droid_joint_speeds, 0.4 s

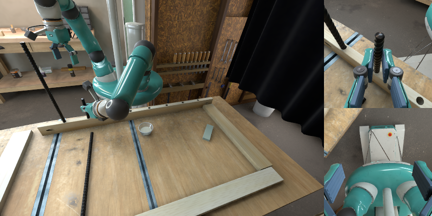R joints -42 35 62 -15 96 42, 438 38 254, 0 0 -100, 0 -100 0, 96. L joints 19 42 71 37 94 57, 524 200 118, -16 -89 -43, -98 18 0, 12. Torso joints 495. Camera 830 673 514, -72 -30 -62, -43 90 6

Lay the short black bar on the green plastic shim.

[0.00, 0.00, -0.01, 0.00, 0.00, 0.00, 0.00, 0.06, -0.25, -0.16, -0.35, 0.29, -0.24, 1.00, 0.000]
